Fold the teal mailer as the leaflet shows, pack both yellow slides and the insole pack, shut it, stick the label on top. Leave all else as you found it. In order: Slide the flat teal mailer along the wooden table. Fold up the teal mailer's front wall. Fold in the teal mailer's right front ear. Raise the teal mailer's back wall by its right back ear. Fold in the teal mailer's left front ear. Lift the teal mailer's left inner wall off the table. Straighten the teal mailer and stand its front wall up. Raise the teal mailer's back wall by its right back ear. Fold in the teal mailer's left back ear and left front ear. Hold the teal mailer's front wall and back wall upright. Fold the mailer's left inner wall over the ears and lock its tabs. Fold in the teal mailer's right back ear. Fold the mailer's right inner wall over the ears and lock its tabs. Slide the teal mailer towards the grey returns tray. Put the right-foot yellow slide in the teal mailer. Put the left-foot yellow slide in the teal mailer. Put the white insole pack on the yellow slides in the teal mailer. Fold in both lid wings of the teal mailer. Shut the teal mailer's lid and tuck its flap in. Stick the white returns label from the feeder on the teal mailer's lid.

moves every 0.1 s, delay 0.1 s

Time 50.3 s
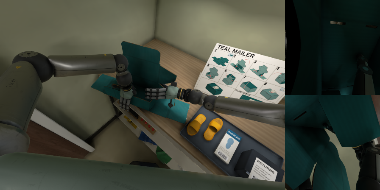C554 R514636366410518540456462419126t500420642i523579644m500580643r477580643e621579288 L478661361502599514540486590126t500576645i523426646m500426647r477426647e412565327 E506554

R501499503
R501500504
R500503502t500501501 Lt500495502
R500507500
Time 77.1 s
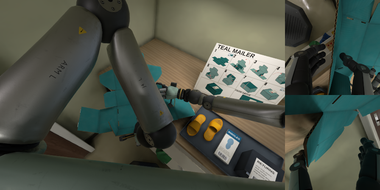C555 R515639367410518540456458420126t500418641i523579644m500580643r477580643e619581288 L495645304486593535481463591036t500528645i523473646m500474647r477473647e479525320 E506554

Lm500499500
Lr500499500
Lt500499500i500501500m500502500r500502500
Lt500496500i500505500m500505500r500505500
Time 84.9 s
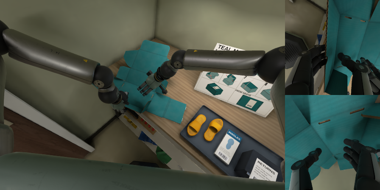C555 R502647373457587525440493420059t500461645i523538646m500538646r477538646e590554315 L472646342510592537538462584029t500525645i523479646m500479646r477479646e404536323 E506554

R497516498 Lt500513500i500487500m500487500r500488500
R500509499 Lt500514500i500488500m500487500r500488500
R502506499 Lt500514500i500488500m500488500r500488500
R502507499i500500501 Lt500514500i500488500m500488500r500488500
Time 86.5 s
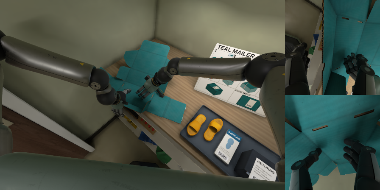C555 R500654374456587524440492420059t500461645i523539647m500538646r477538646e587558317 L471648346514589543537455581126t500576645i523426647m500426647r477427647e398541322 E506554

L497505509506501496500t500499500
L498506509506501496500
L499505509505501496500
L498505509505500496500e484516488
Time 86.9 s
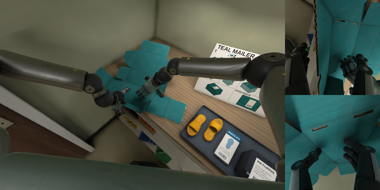C555 R500654374456587524440492420059t500461645i523538647m500538646r477538646e587558317 L471651350520585550535447577126t500575645i523426647m500426647r477426647e391548317 E506554

L497506509506500496500e483519486
Ri500499501 L497505509506501496500e485518485
L498503506
L499500502
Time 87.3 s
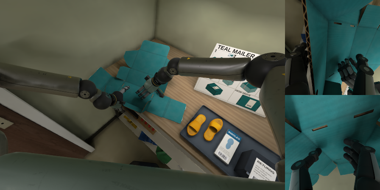C555 R500654374456587524440492420059t500461645i523538647m500538646r477538646e587558317 L470653354524579556532439572126t500575645i523426647m500426647r477426647e384555312 E506554

hold
hold
hold
hold
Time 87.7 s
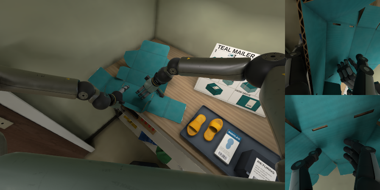C555 R500654374456587524440492420059t500461645i523538647m500538646r477538646e587558317 L469653355525579556532438572126t500575645i523426647m500426647r477426647e383556311 E506554

L501500500
Ri500500501
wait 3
R501508498
hold
R501509498
hold
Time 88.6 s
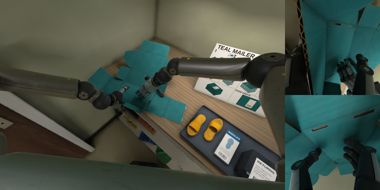C555 R500654374456587524440492420059t500461645i523538646m500538646r477538646e587558317 L470653355525579557532438572126t500575645i523426647m500426647r477426647e383556311 E506554

hold
hold
Ri500500502
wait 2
Ri500500503 L503499503494501503500
L504498507487501506500
Ri500500503 L505497510484501507500
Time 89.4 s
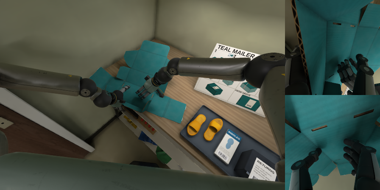C554 R500654374456587524440492420059t500461645i523537646m500538646r477538646e587559317 L470653356524582552534443575126t500575645i523426647m500426647r477426647e385555313 E506554

R502509499 L505499510484501508500
L505500510484500508500
Ri500500502 L505501510484500508500
L505503510484500508500
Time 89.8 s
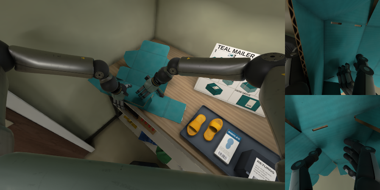C554 R500654374456587523440491420059t500461645i523538647m500538646r477538646e587558317 L471654360514594531540466585126t500575645i523426647m500426647r477426647e396549321 E506554

L505505508486500507500m500501500
L502509505492500505500
L500512501497500503500r500499500
L498514499499500503500
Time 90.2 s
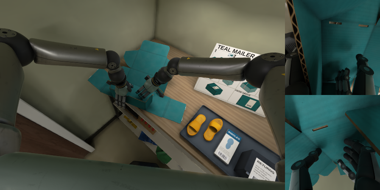C555 R500654374456587523440491420059t500461645i523539647m500538646r477538646e586558317 L472656362506599516542483589126t500575645i523426647m500427647r477426647e408548327 E506554

L498514499
L499512499500500501500m500499499r500501500
L499510500m500499500r500501500
Ri500499501
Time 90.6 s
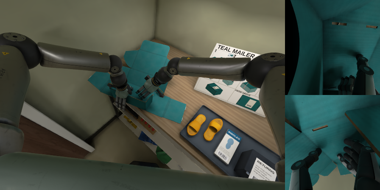C555 R500654374456587523440491420059t500461645i523538647m500538646r477538646e587558317 L472661362504599515542485589126t500575645i523426647m500427646r477426647e410551328 E506554

L500505500
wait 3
L500506500
L499508500
L499509500t500501500
hold
Ri500500502 L499510500
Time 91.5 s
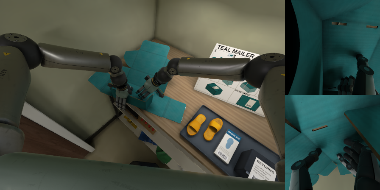C554 R500654375456586524440492420059t500461645i523538646m500538646r477538646e586559317 L472662362504599515542485589126t500576645i523426647m500426647r477426647e411552328 E506554

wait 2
R507485498501502500500t500496500i500504502m500504500r500503500
R515471496500504503500t500493500i500508502m500507500r500507500
R521465494499509509500t500490500i500510499m500510500r500510500
R526472488496513513500t500488500i500511498m500511500r500512500
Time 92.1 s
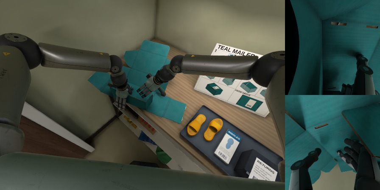C554 R503648374455586525438490422064t500458645i523541648m500541646r477540646e592556315 L472662362504599515542485589126t500576645i523426647m500426647r477426647e411552328 E506554

R528473487495515516500t500487500i500511498m500512500r500512500
R528475488495516517500t500487500i500512499m500512500r500512500e545503468
R528476490495516517500t500488500i500512500m500512500r500512500
R527479492494515516500t500490500i500509500m500509500 Lt500499500
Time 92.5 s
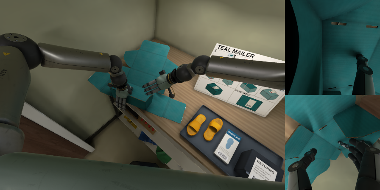C554 R514637369443576531427471438091t500445645i523554647m500554647r477554647e612556303 L472662362504599515542485589126t500576645i523426647m500426647r477426647e410552328 E506554

R527484497493514517500t500493500
R526488503492512518500r500502500
R524493507492510519500
R523496510492510520500 Lt500500501
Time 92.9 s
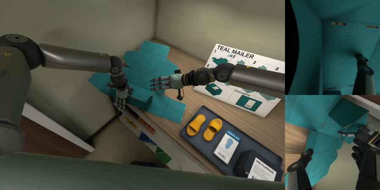C554 R526629367433564537426447458108t500436645i523563647m500562647r477562647e625560289 L472663362504599515542485589126t500576645i523426647m500426647r477426647e410552328 E506554

R523499513491509520500
R524500515491509520500
R523501515492509519500
R521502515492509519500
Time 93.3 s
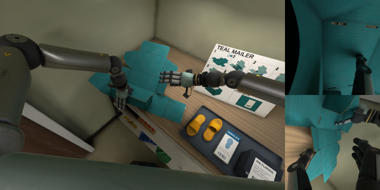C554 R536628373421547540442422477110t500435645i523563647m500563647r477563647e630566282 L472663362504599515542485589126t500576645i523426647m500426647r477426647e410552328 E506554

R517506517493508518500
R512512520494507514500 Lt500500499
R501523524496504508500
R490531527e475521526
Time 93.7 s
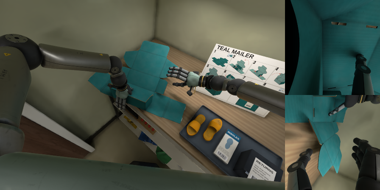C554 R544630380416531545462408492110t500435645i523563647m500563647r477563647e628575280 L471662362504599516542484589126t500576646i523426647m500426647r477426647e410552328 E506554

R478525525e473516527 L499510499
R471511522e476511522
R467503518e477508520
R466501516t500499500i500502500m500502500r500502500e477506519
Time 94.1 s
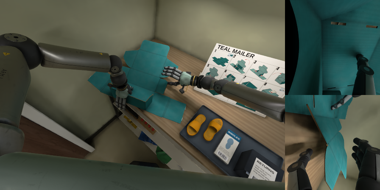C555 R537639391416529545464407494110t500435645i523563647m500563647r477563647e618581290 L472662362504599515542485589126t500576645i523426647m500426647r477426647e410552328 E506554

R467499514502500499500t500496500i500505500m500505500r500505500e478504519
R469497510503499498500m500505500 Lt500499500
R477491498508498496500
R486484485513496495500i500499500m500499500r500499500
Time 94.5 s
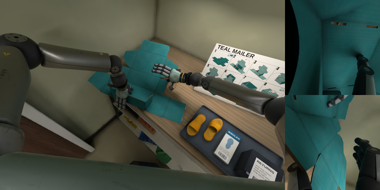C554 R523639396416529545463407491117t500432645i523567647m500567647r477567647e609583297 L472662362504599515542485589126t500576644i523426647m500426647r477426647e411552328 E506554

R491485478516494494500t500497500i500503500m500502500r500503500
R491487477517493493500t500499500i500501500m500501500r500501500 Lt500499501
R490491478516494493500t500495500i500504500m500505500r500504500
R491493480516494494500t500493499i500506500m500506500r500506500
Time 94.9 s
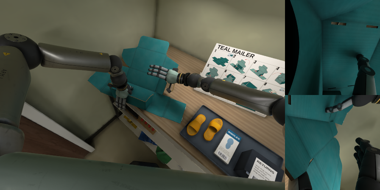C554 R518633389415527545457416468122t500429645i523569646m500569647r477569647e614579295 L472662362504599515542485589126t500576644i523426647m500426647r477426647e410552328 E506554

R494498481517494494500
R496502483517495494500t500498500i500500501m500499500r500499500 Lt500498501
R496504483517495494500t500498500i500501500m500501500r500501500
R495504483516495495500t500498499i500501499m500502499r500501499
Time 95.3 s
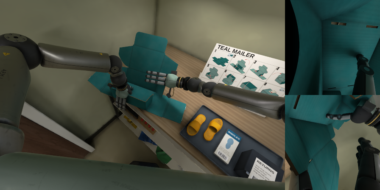C554 R515631381414524544452431445126t500422644i523575646m500574647r477575646e617578292 L472662362504599515542484589126t500576644i523426647m500426647r477426647e410552328 E506554

R493504483517496495500t500498499r500503499e501501498 Lt500498501
R492505484516496495500
R492504485513497496500
R492503485509497498500t500502501
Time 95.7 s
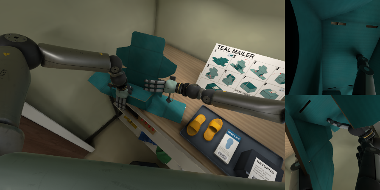C554 R513633374413520544452452427126t500420643i523575646m500576646r477575646e618579290 L472662362504599515542485589126t500576645i523426647m500426647r477426647e410552328 E506554

R491502485506497499500
R491502486504498499500t500503501
R494501491502499500500t500504502
Rt500505502
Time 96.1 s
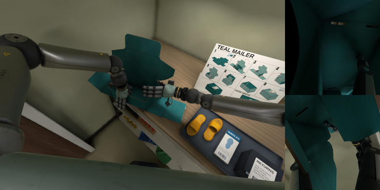C554 R510634368412518544453462420126t500419642i523576645m500576646r477575646e619580289 L472662362504599515542485589126t500576645i523426647m500426647r477426647e410552328 E506554

hold
R497501500t500505502 Lt500498501
hold
R497502500t500504502
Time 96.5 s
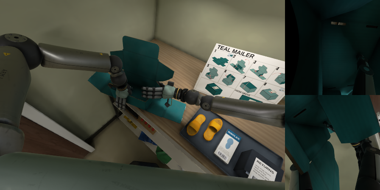C554 R510634367412518544453463420126t500422643i523576645m500576646r477575646e619580289 L472662362504599515542485589126t500576645i523426647m500426647r477426647e410552328 E506554

R497506499
R497509499t500504502
R498511499t500504502
R498511499t500504502
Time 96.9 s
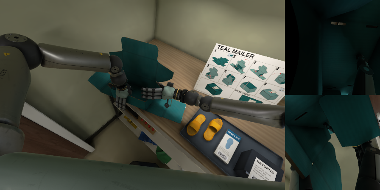C554 R509636367412518543453463420126t500423644i523576645m500576646r477575646e619581289 L472662362504599515542485589126t500576645i523426647m500426647r477426647e410552328 E506554

R499513499 Lt500499501
R499515499
hold
Ri500493504
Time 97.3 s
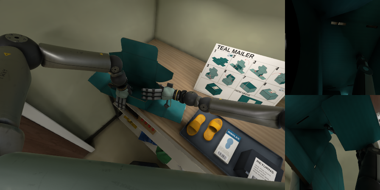C554 R509638367411517543454461420126t500425645i523581643m500576646r477575646e617583289 L472662363504599515542485589126t500576645i523426647m500426647r477426647e410552328 E506554

Ri500491505
Ri500489505
R498511497i500488506
R498512497t500502501i500487506
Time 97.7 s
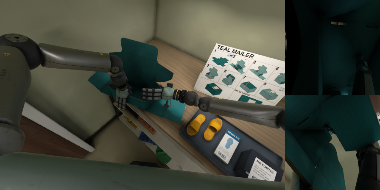C554 R509638367411517543454460421126t500425645i523582643m500576646r477575646e617583290 L472662363504599515542485589126t500576645i523426647m500426647r477426647e410552328 E506554

R499513498i500487506 L499510499500500501500
R499514498t500501501i500486506
Ri500485506 Lt500499500
Rt500501500i500485506
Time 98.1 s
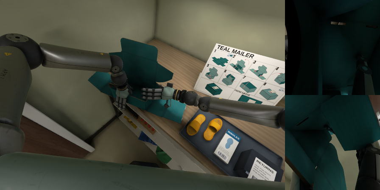C554 R509639368411517542454459421126t500425645i523580644m500576646r477575646e617583290 L472662363503599515542485589126t500575645i523426647m500426647r477426647e411552329 E506554

Ri500484506 L498510498
hold
Rt500501500i500485506
Ri500485506 Lt500499500
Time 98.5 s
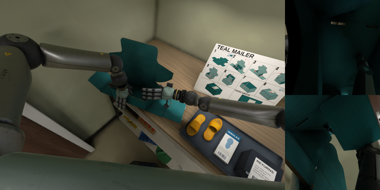C554 R509639367411518542454458421126t500424644i523577645m500576646r477575646e617583290 L472662363503599515542485589126t500576645i523426647m500426647r477426647e411552329 E506554

R499513497504500498500
hold
hold
R500513498505500498500i500486505
R500512498506500497500t500502501 L498508498
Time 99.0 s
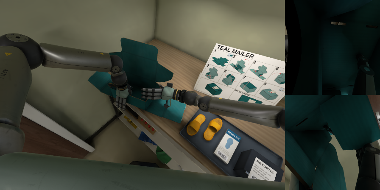C554 R509638367411518542455458421126t500424644i523576645m500576646r477575646e617583290 L472662363503599515542485589126t500576645i523426647m500426647r477426647e411552329 E506554

R500511498507500497500 L498500496
R500511497507500497500t500503502 L497488495t500501500i500499499m500499499r500498499
R500512497507501497500 L495468495t500505498i500495497m500496497r500495497
L494451495t500508495i500492495m500492495r500492495
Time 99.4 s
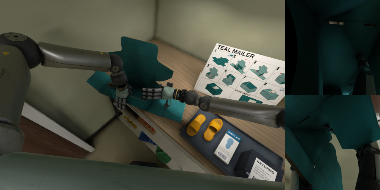C555 R509638367411517542455461420126t500424644i523574646m500576646r477575646e618582289 L471660361503599514542486590126t500575645i523426647m500426647r477426647e410551327 E506554

R499512494i500489504 L493446495t500511493i500489493m500489493r500489493
Ri500490504 L490450499500500499500t500512492i500488492m500488492r500488492
L483459506498501497500t500513491i500488492m500488492r500488492
Ri500492503 L475469514495502494500t500513490i500488492m500488492r500488492e477485485
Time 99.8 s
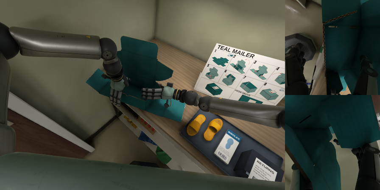C555 R509638367411517543454462420126t500424645i523573647m500576646r477575646e618582289 L468639360504599516542484589126t500585639i523416640m500416640r477416640e403539324 E506554

Ri500492503 L465482522492504491500
Ri500493503 L458490528491505488500
L455495531491505486500
Ri500493503 L454497532490505486500
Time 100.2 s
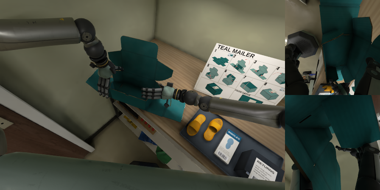C555 R509637367411517543454462420126t500424645i523574647m500576646r477575646e618582289 L455629369516599505545488589126t500596630i523405633m500405633r477405633e391536317 E506554

Ri500493503 L456499532490505487500
Rt500502500 L461502530491504487500e527505518
Ri500493503 L473511527494503490500e536507522
Rt500501500 L486521524496502493500e543518525
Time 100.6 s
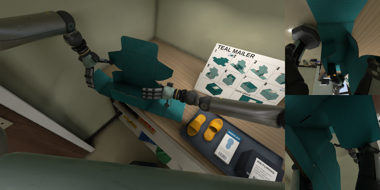C555 R509638367411517543454462420126t500425645i523575646m500576646r477575646e618582289 L437629382536593489549492587126t500597630i523405633m500405633r477405633e395539319 E506554

Ri500493503 L501534518e541529521
L511540514e536534516
Ri500493503 L509528507501500500500
Rt500502501i500493502 L504510501
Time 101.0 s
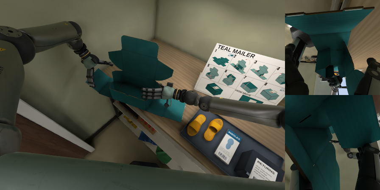C555 R509637367411517542454462419126t500424644i523576646m500576646r477575646e618582289 L435642390542590484550492586126t500598629i523405633m500405633r477405633e411549327 E506554

hold
Ri500492502
Rt500503501
L500500499
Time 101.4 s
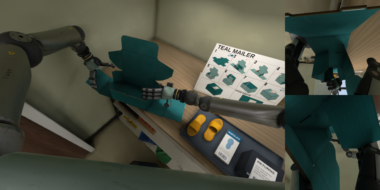C555 R509638367411517543454463419126t500424644i523575645m500576646r477575646e618582289 L436644391542590485550491586126t500597629i523405633m500405633r477405633e412551328 E506554

Ri500494503
hold
Rt500502501 Li500501500m500501500r500501500
L502501494499495499500i500501500m500501500r500501500
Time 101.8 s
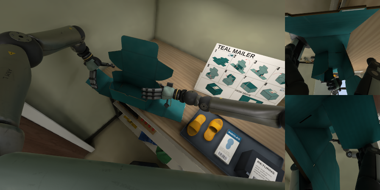C555 R509638367411517543454463419126t500426645i523577645m500576646r477575646e618582289 L436644391542590485550491586126t500598629i523405633m500405633r477405633e412551328 E506554

L505504487497488497500t500497502i500502501m500502501r500502501
Rt500503502i500491504 L506505483496484495500t500498501
L507504483497483495500t500499501i500501501m500501501r500501501
L508504483497482495500t500497502i500503502m500503502r500503502
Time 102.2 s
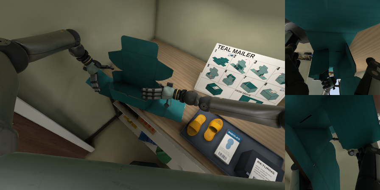C555 R509638367411517543454463419126t500425645i523577645m500576646r477575646e618582289 L439646386548587489534493594126t500596630i523407634m500407634r477407634e401552323 E506554

Ri500491504 L509505484497483495500t500499502i500501501m500501501r500501501
R499512495504500498500t500503501i500491504 L510509489498487496500t500500501
L511513494t500495504i500504502m500504502r500504502
Rt500502500i500491504 L511515496t500498502i500504503m500504503r500504503
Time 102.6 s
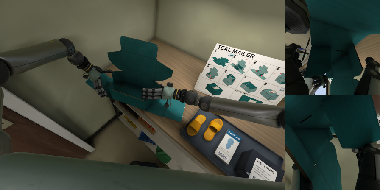C555 R509638367411517542454462419126t500426646i523576645m500576646r477575646e618582289 L444649381554584497512495599126t500595632i523408635m500408635r477408635e388558314 E506554

Rt500501500 L511515498t500495504i500505504m500505504r500506504
L507510498t500495504m500504503r500504503
L503503497500499499500t500493505i500505504m500505504r500505504
L500498497t500496503i500505503m500505503r500504503
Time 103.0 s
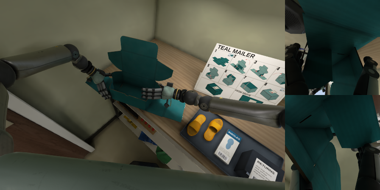C555 R509638367411517542454462419126t500426645i523576646m500576646r477575646e618582289 L447655380555584498512495599126t500591635i523413639m500414639r477414639e389562314 E506554

Rt500501500 L498498497t500492504i500504502m500503502r500502501
Ri500492503 L498498498t500488506i500505502m500505502r500504501
L498497497t500480509i500509504m500509504r500508503
Rt500501501 L499497496501500500500t500479509i500510504m500510504r500509504
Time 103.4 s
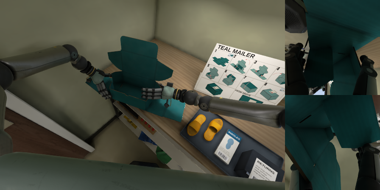C555 R509637367411517542454462419126t500426645i523575646m500576646r477575646e618582289 L447654379555583498511495599126t500582640i523419642m500419642r477418641e387562313 E506554

L499497496t500480507i500511504m500511504r500510504
Ri500493502 L499498496501501500500t500482506i500513506m500513506r500513506
Rt500502501i500494502 L499498496t500481505i500513505m500513505r500515506
L500498496500502500500i500510504m500510504r500514506
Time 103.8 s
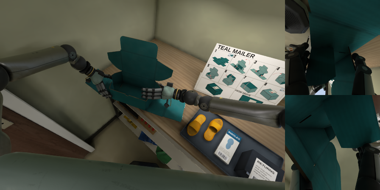C555 R509637367411517542454462419126t500425645i523574646m500576646r477575646e618582289 L446653378555583499512493599114t500563648i523432648m500432648r477427645e386561312 E506554

Ri500495502 L501499497500503500500t500484502i500511502m500511502r500518505
Ri500496502 L501500497501503500500i500508501m500508501
L501500496501502500500i500507500m500506500r500515502
L501500497501501500500t500492499i500505500m500505500r500514502
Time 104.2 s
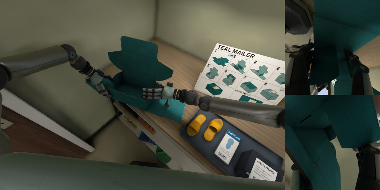C555 R509638367411517542454462419126t500426645i523575646m500576646r477575646e618582289 L446652376555583497516493598088t500550651i523444650m500444650r477436649e385561312 E506554

Ri500495502 Lt500494498i500504499m500504499r500513501
Lt500499497i500501498m500502498r500510500
L501500500500500500500t500505497i500499498m500499498r500504499
R499512495 Lt500506497i500498498m500498498r500504498
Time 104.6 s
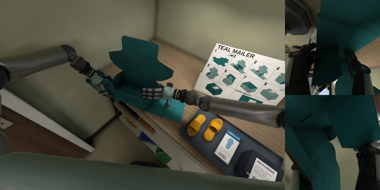C555 R509638367411518543454463420126t500425645i523576645m500576646r477575646e618582289 L446653376555583497517493598080t500546649i523448649m500448649r477442649e385561312 E506554

Li500499498m500499498
Lt500504498r500504499
L500499500t500503498i500501499m500501499r500505500
Lr500505500
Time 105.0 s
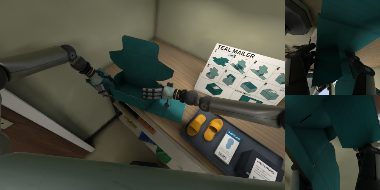C555 R510638367411518543454463420126t500425645i523577645m500576646r477575646e618582289 L447653376555583497517493598086t500551647i523447647m500447647r477442647e385561312 E506554

Ri500493503 Lt500502499
Lr500504500
L500499500500501500500t500502500
Rt500502500 L502499500500504500500i500499500m500499500
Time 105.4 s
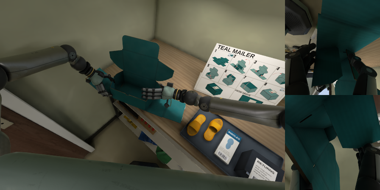C555 R510638367411518543454463420126t500425645i523577645m500576646r477575646e618582289 L446653376555583497517493598087t500553645i523448647m500448647r477442647e385561312 E506554

L504499500500507500500t500502500r500503500
L505499501500508500500
L506499500500509500500
Ri500492504 L506499500500509500500
